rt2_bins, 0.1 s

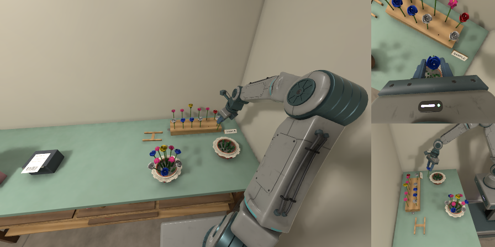R 612 -122 202, 35 16 -92, 54 -84 6, 35. Base. Camera 7 142 736, 74 -7 -67, -10 -100 0

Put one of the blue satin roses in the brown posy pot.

0 111 123 128 130 122 122 186 128 128 128
